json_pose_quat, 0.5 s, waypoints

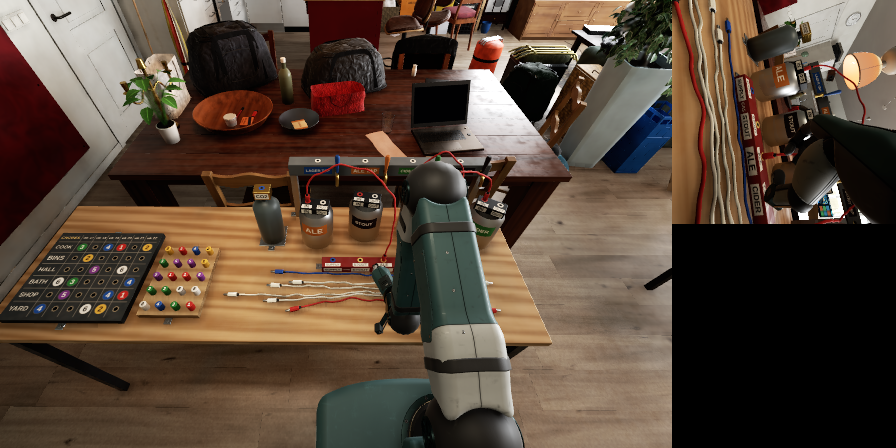R 500 2 118, 48 -35 -81, 83 49 27, 15, tips 17 26 107, 17 68 107, 6 43 74. Base. Camera 18 172 949, 65 -1 -76, -1 -100 0
{"arm": {"position": [0.500, 0.002, 0.118], "rotation": [0.309, 0.502, 0.807, -0.023], "gripper": 0.015, "thumb": [0.017, 0.026, 0.107], "index": [0.017, 0.068, 0.107], "middle": [0.006, 0.043, 0.074]}, "base": [0.000, 0.000, 0.000]}

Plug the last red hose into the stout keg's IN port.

{"arm": {"position": [0.471, 0.186, 0.092], "rotation": [0.049, 0.566, 0.817, 0.099], "index": [0.017, 0.068, 0.108]}}
